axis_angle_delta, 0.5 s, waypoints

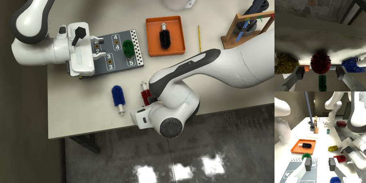R 601 -288 272, -79 58 -20, 59 80 -2, 36. L 588 -58 49, -26 -50 -83, 88 -48 1, 66. Camera 826 150 1013, -23 -29 -93, -68 73 -6

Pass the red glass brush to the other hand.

right position: -0.1 -0.1 0.0; rotation: -0.26 0.42 -0.87 0.2
left position: -0.6 -1.1 -2.1; rotation: -0.20 -0.67 -0.72 0.4
